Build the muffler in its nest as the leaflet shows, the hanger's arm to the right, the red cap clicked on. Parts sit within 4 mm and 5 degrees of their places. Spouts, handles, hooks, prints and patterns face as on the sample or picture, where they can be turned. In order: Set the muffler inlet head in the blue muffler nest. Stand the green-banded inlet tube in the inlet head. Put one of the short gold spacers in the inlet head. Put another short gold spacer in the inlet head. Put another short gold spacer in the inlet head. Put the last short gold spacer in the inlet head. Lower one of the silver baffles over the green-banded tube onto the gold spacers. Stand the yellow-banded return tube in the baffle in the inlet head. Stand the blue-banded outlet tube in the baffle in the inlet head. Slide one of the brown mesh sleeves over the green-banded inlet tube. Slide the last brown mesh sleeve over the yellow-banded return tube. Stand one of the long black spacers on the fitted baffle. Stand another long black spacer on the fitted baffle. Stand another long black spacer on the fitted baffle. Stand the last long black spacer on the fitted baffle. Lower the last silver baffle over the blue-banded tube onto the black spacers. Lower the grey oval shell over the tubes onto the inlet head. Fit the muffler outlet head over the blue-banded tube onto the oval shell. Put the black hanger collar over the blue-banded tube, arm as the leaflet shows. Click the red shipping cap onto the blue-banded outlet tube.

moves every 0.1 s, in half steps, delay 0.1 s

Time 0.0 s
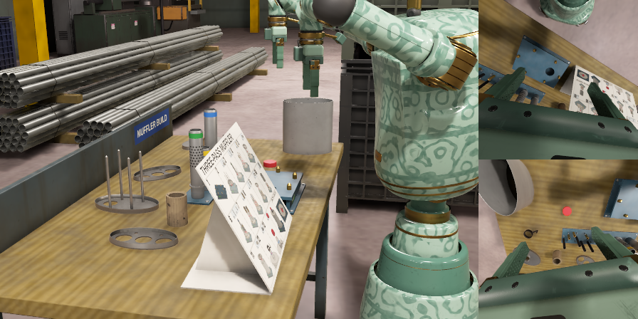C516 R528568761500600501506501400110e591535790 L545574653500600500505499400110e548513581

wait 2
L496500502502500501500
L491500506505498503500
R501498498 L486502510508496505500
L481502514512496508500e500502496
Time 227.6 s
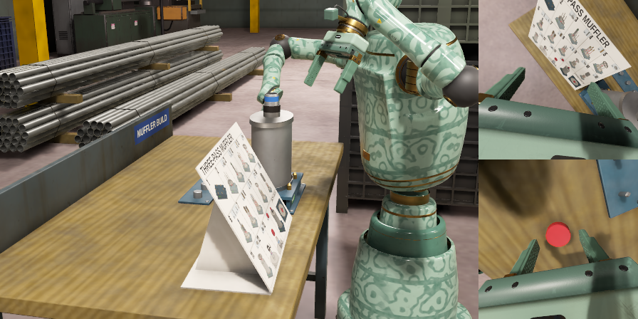C516 R521648751499600500411499545070e536558813 L543560588454585476455500589110e620558576

R500528500
R502514501
R502504501
hold
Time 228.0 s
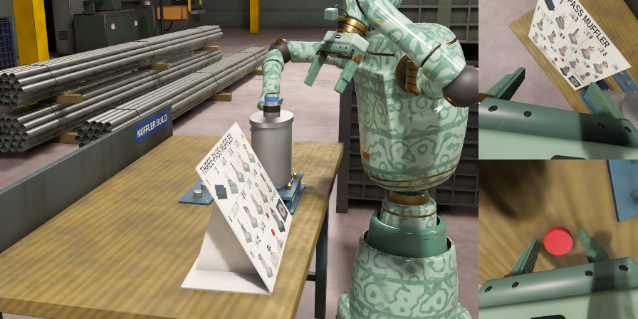C516 R521654751499600500411499545070e535562812 L543560588454585476455500589110e620558576

hold
R500498500500498500470
hold
R500498500500500500500
hold
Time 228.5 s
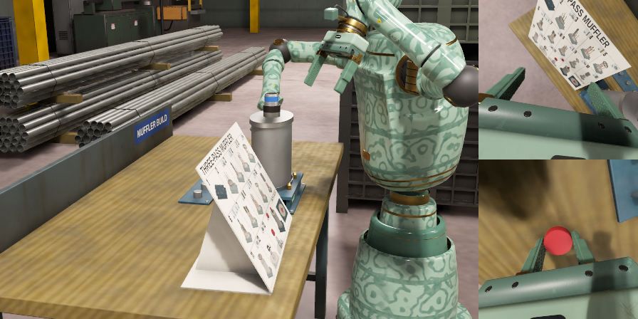C516 R521654751499600500410499544045e535562812 L543560588454585476455500589110e620558576

R500496500
R501482498
R500464496500502500500
R500446481500506500500
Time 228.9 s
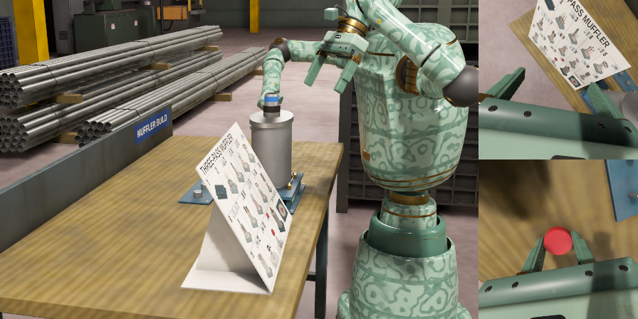C516 R521651751499600500410499544045e535561812 L543560588454585476455500589110e620558576

R500432462500510500500
R499420450500512500500
R499414442500512500500e486450458
R499414438500512500500
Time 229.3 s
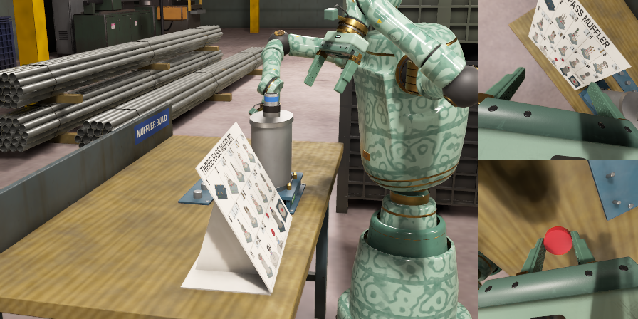C516 R521636742499600500414499551045e534554809 L543560588454585476455500589110e620558576

R498414437500512500500
R498416437501512498500
R498416440500512500500
R499414438498514499500
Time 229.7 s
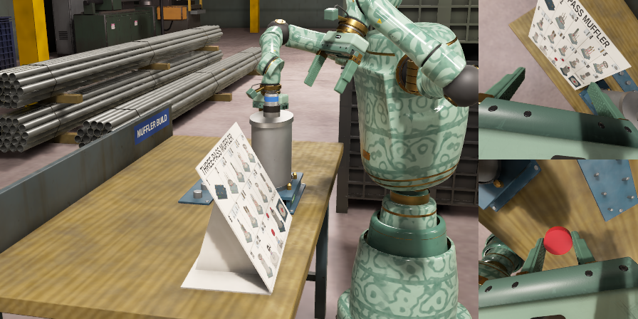C516 R520618729499600501419499559045e531544799 L543560588454585476455500589110e620557576

R499414438498514499500
R497416438500514500500
R497416438500516500500
R499416438500520500500
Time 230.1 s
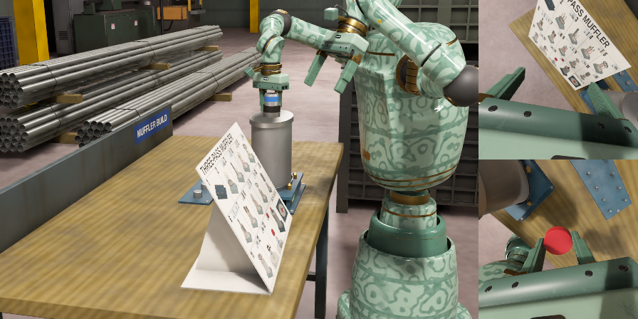C516 R520599715500600500426499567045e531535788 L543560588454585476455500589110e620557576

R499416438499522502500
R497416434499524502500
R497420431500524500500
R497424427500522500500
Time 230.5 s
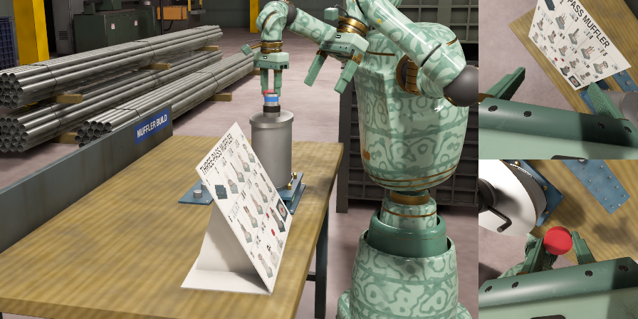C516 R520581701499600500438500579045e534526775 L543560588454585476455500589110e620557576

R499432423499520502500
R498442418499522502500
R498456413499524502500
R497484412500526500500
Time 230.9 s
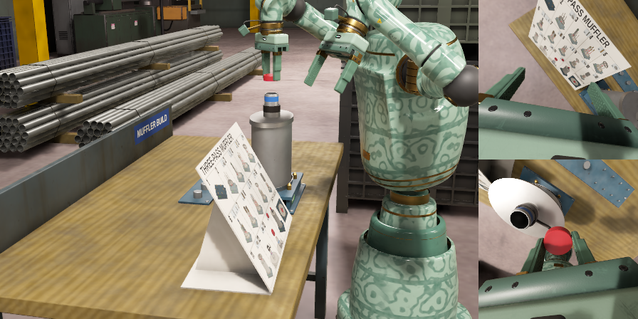C516 R519568684500600500452500588045e539520756 L543560588454585476455501589110e620557576

R496506417497528501500
R497524438497524501500
R498530463499518502500
R498520485
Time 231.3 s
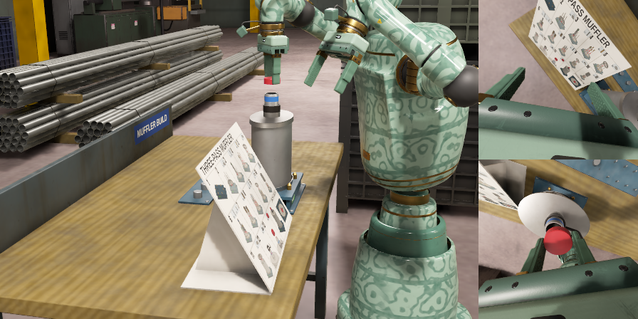C516 R519570669500600500469500595045e545524737 L543560588454585476455500589110e620557576

hold
hold
R501500503
hold
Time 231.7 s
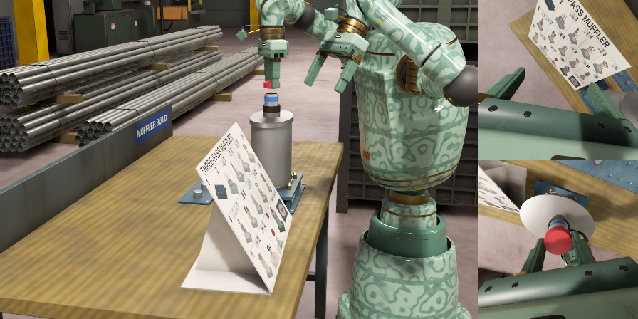C516 R519571668499600500471500596045e545526735 L543560588454585476455500589110e620557576

R500502500
R500510500500502500500
R499518502
R499522502
R502522501501500498500
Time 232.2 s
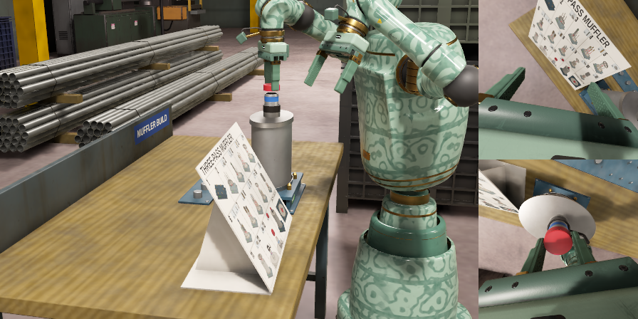C516 R519573668499600500471500596045e544527736 L543560588454585476455500589110e620557576

R502522501
R502522501
R502522501
R502522501
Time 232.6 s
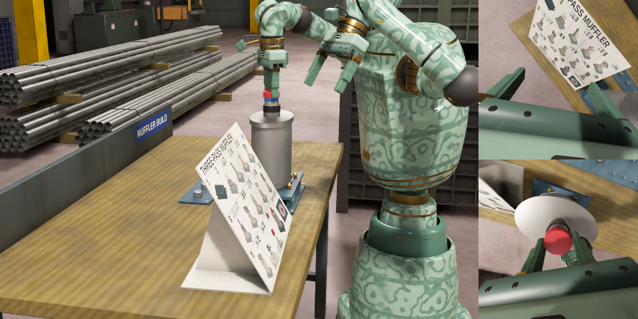C516 R519578668500600500471500596045e543529736 L543560588454585476455500589110e620557576

R502528501
R502534501
R500524500
hold
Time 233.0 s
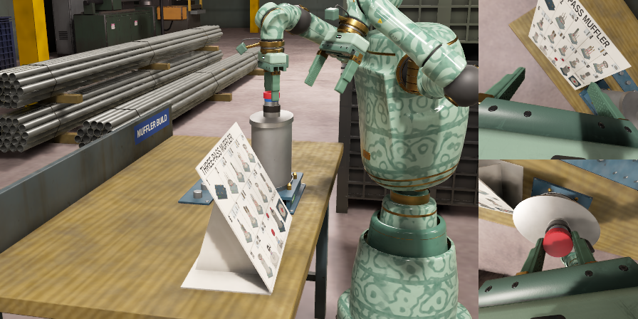C516 R519580668500600499472500596045e542530737 L543560588454585476455500589110e620557576

hold
hold
R502514501
R502508501
R500502500
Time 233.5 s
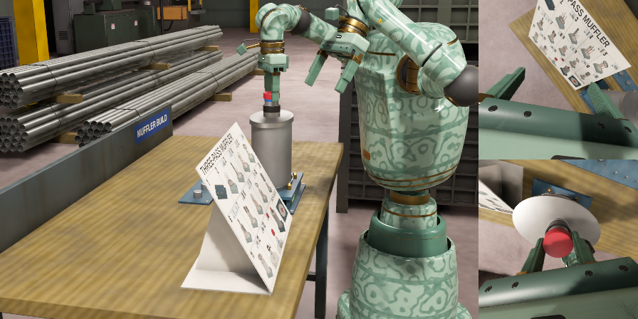C516 R519581668499600500472500596045e542530737 L544560588454585476455500589110e620557576

R502496501
R502492501
R502490501
R502492501
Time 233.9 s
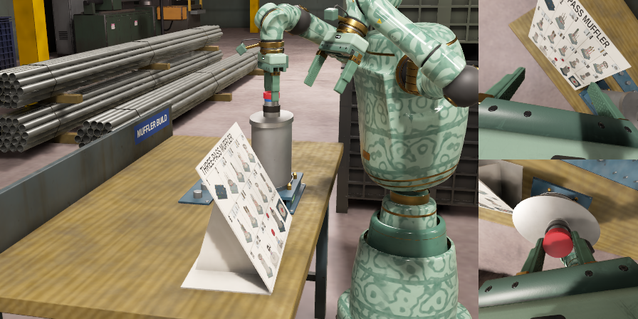C516 R519580668500600500471500596045e542529737 L543560588454585476455500589110e620557576

hold
hold
R502502501
R502504501
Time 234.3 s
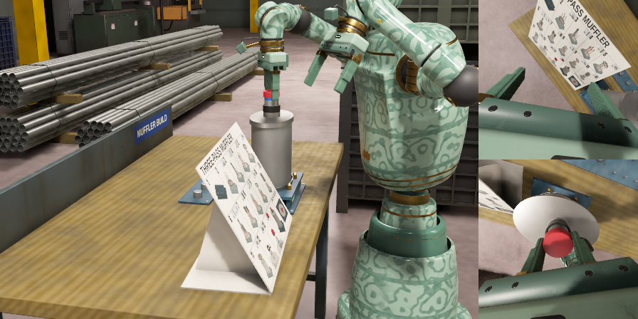C516 R519580668500600500471500596045e542529736 L543560588454585476455500589110e620557576

R502506501
R502506501
hold
hold
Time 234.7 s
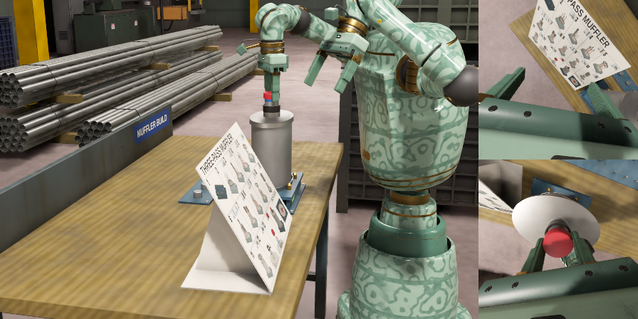C516 R519581668500600500471500596045e542530737 L543560588454585476455500589110e620557576

hold
R500504500500500500540
R502504501500500500540
R502502501500500500540
R502498501500500500525
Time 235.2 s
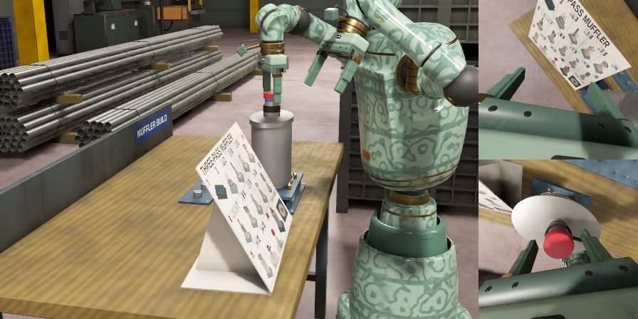C516 R519581668500600500471500596085e542530737 L543560588454585476455500589110e620557576

hold
hold
R500488500
R500468500
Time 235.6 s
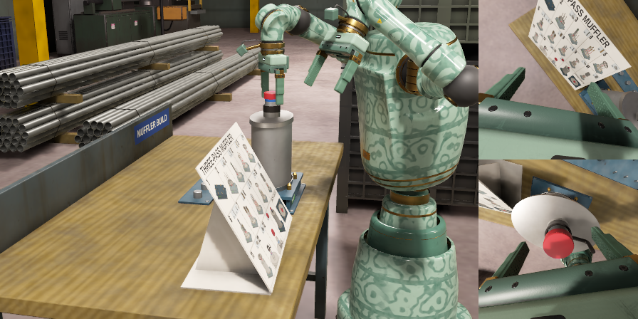C516 R519581668500600500471500596110e542530737 L543560588454585476455500589110e620557576

R502456504
R501452510
R499452531
R498454558
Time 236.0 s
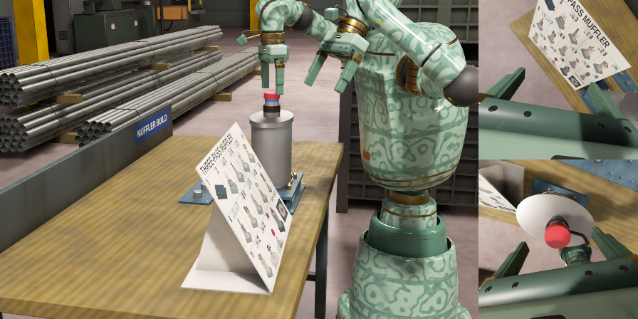C516 R519573669500600500471500596110e544526737 L543560588454585476455500589110e620557576

R497456583
R498458596
R498462596
R500468585
